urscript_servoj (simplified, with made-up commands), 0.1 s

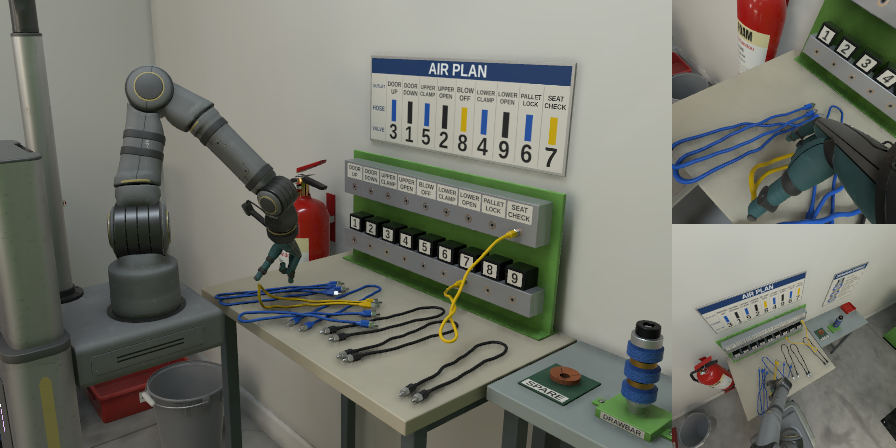R joints -65 21 -90 139 -119 -50 111, 338 -25 919, -35 23 -91, 93 14 -33, 61, tips 13 -11 103, 13 89 104, 5 36 62. Torso joints 553. Base. Camera -355 -1158 1426, 58 77 -28, 80 -60 0
servoj([-1.1398, 0.3678, -1.5725, 2.4270, -2.0789, -0.8691, 1.9365])
rq_move(63)
set_thumb([0.013, -0.011, 0.103])
set_index([0.013, 0.089, 0.104])
set_middle([0.005, 0.036, 0.062])
set_torso([0.553])
set_base([0.000, 0.000, 0.0000])

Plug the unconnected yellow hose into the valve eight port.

servoj([-1.3126, 0.4195, -1.7972, 2.3234, -2.1087, -0.9764, 2.0858])
